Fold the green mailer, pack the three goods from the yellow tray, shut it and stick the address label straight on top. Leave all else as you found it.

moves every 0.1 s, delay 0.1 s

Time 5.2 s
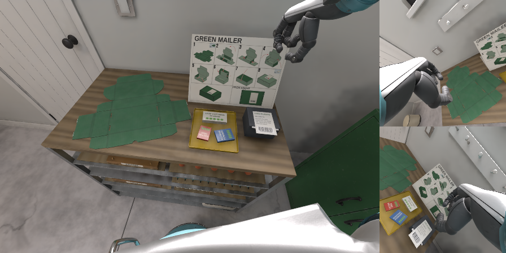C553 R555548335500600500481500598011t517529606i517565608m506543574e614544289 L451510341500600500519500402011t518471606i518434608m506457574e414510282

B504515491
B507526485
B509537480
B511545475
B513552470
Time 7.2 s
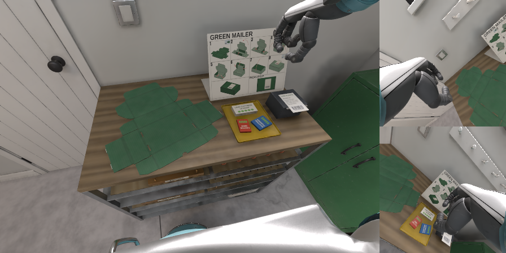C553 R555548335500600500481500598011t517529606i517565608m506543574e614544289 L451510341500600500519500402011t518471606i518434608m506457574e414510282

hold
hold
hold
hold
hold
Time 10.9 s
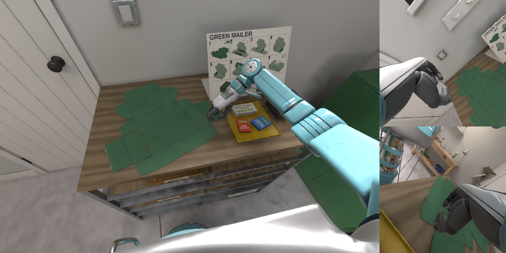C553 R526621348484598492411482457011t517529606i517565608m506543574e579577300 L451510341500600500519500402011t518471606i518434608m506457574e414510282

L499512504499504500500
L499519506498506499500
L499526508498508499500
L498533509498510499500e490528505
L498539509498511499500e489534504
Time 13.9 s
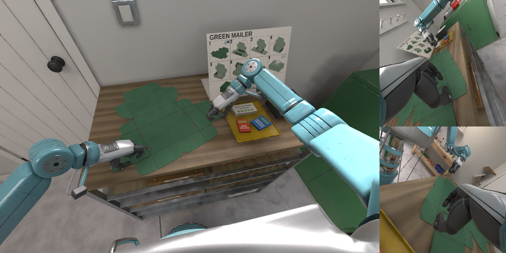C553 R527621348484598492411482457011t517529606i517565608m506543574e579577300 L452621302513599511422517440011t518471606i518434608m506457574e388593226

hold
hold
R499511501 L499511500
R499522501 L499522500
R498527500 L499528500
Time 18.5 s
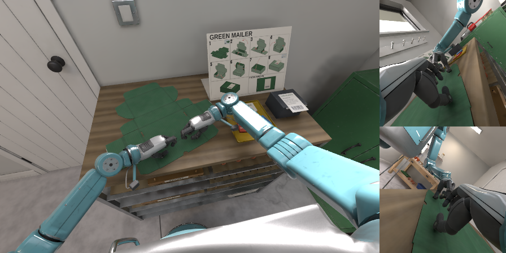C553 R497630331449583476425444464012t517528607i517565608m506543574e566592292 L480630320545582535435557450011t518472606i518434608m506457574e409606230

R520476512500500499500 L480476487499500501500
R523480515504500492500 L476480485494500507500
R524484515507499484500 L476485485489501513500
R518485512508498483500 L482485490489501514500
R510485507507497487500 L489485494491503512500
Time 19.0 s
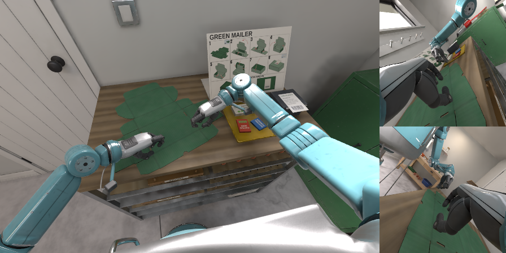C553 R509620338462591481418458460012t517528607i517565608m506543574e574586296 L469620313534590526428543445011t518472606i518434608m506457574e399601228

R505491504507496488500 L494491497491504512500
R504498503508495487500 L496498498491505513500
R504502503508495486500e500487509 L496502498491505513500
R503503502507495487500 L496502498491505512500
R502501502504497492500 L498501499494503508500
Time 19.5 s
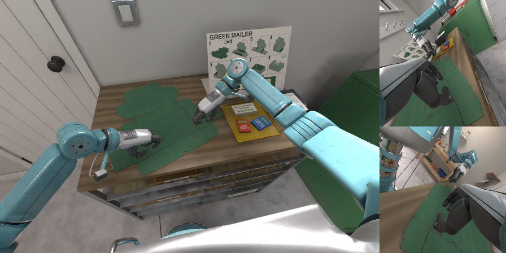C553 R513617340486599492415484450012t517528607i517565608m506543574e575580300 L465618310514599509417517446011t518472606i518434608m506457574e396596239

R501500501502499497500
R500500500
hold
L500500500
hold
R507507504499501501500 L494506496500499499500
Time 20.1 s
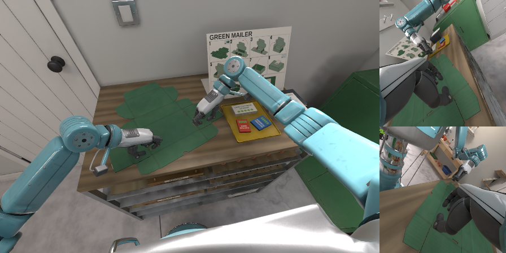C553 R513618341491599495415490448012t517528607i517565608m506543574e575578301 L464618310509599505416511447011t518472606i518434608m506457574e397595243

R519518511498503502500 L484517488502496498500e491505471
R528527517497505503500 L476527483503493497500
R529530519497506504500 L475531482503492496500
R523530516498505503500 L480530486502494497500
R514530509500503502500 L489529492
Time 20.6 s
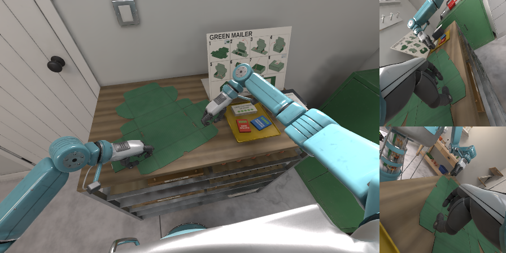C553 R523627346486599492413484454012t517528607i517565608m506543574e575578301 L456627304513599510421516441011t518472606i518434608m506457574e392596228

R506524504 L496523497
R502516501 L499515499
R500508501 L500508500
R499506500 L500506500
R499506499 L501505500
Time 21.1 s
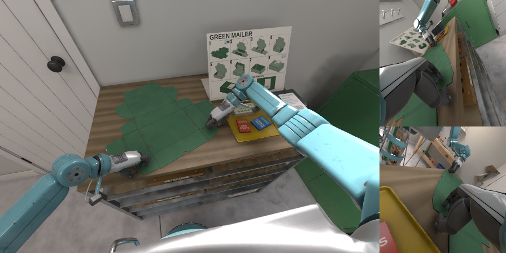C553 R527638349484598492412482456011t517528606i517565608m506543574e571579301 L453638302514598510422517439011t518472606i518434608m506457574e392597222

hold
hold
R497502498 L502502502
R495500496499500500500 L504500503500500499500
R493500496 L506500504t501500502
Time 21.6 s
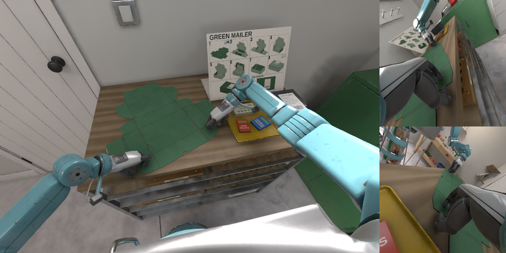C553 R526638349485599493412483456011t517529606i517565608m506543574e571579302 L453638303513599510422517439011t517472606i518434608m506457574e392597223

R494500496 L507500504t500500502
R495497497 L505498503
R495495497 L505495502
R495492497 L505492502
R495488497t501503498 L505488502t501496498
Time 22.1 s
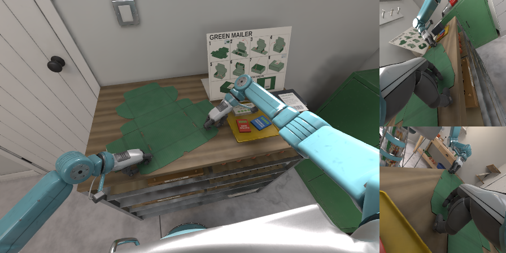C553 R525637348485599492412483456014t517526608i517565608m506543574e572580300 L455637304513599510422517439015t517475609i518434608m506457574e393597224

R493485495 L507484504t501494496
R490483494t501505497 L509482506
R487482492 L513480508t501492495
R484484489t500507496 L517482510t500491495
R481487487496499505500t500507497 L520485512503500495500t500490496
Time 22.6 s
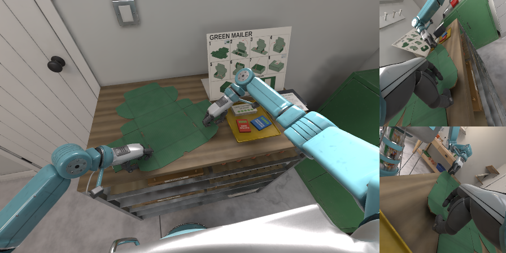C553 R523629347485599493412483456015t518525607i517565608m506543574e576580300 L457629305513599510422517439016t518476608i518434608m506457574e393597228

R479491486494499510500t500506498 L522490513507500491500t500491497
R476494486491500515500t501505500 L523494515510500486500
R475496485490500519500t501502502 L523497516512500483500
R477501486490500519500t500499504 L522501515513500484500t501502503
R479505487492500516500t500496504 L519505513511500487500t501504504
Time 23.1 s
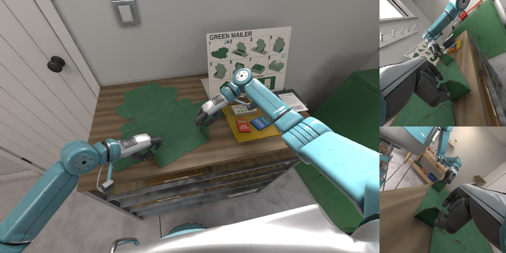C553 R512622340466593483417462459005t518534602i517565608m506543574e574584298 L468622312531592523427538443004t517464601i518434608m506457574e398601229

R482508488494500511500t500496503 L518508511508500490500t500505504e516509497
R484510489496500507500t500496502 L516510510506500493500t500505504
R485512490498500504500t500497502 L515512509t500504503
R486514491t500497501 L513514509t500503502
R489515493 L511515508
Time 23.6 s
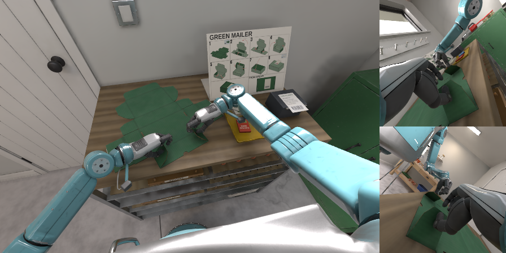C553 R501626333450583475426444463011t518529607i517565608m506543574e568589294 L478626318545583535435556449010t518471607i518434608m506457574e406605229

R491515494 L509515506
R493515495 L507514504t499501500
R496512497t499500500 L504511502
R502499501e503497503 L498500498
R507488505e509495504 L493489495
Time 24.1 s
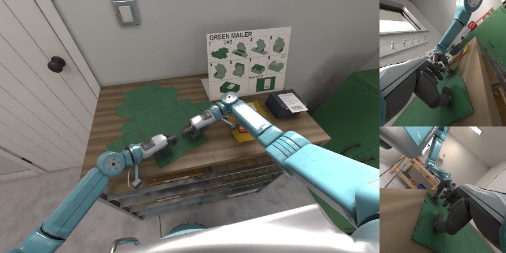C552 R498632331450583475426444463012t517527607i517565608m506543574e565591294 L482631322544583535435556449012t517472607i518434608m506457574e410606232

R515477511499500501500e512492506 L486478491
R520474512500500500500t501500500 L480475486499500500500
R524479514504500492500t501501499 L477479484494500506500t501500499
R524484516508499485500 L476484486490500513500t501499499
R518485512508498484500 L482485490489501514500t500499499
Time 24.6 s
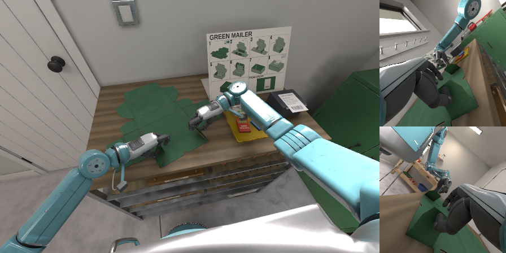C553 R506622336454585477423448462012t517528607i517565608m506543574e571587296 L474622316541585532433552447012t517473607i518434608m506457574e402603228

R510486507507497487500 L489485494491503512500
R505491504507496487500 L494491497491505512500
R504498503508495487500 L495498498491505513500
R504502503508495486500 L496502498490505513500
R503502503507495487500 L497503498491505512500
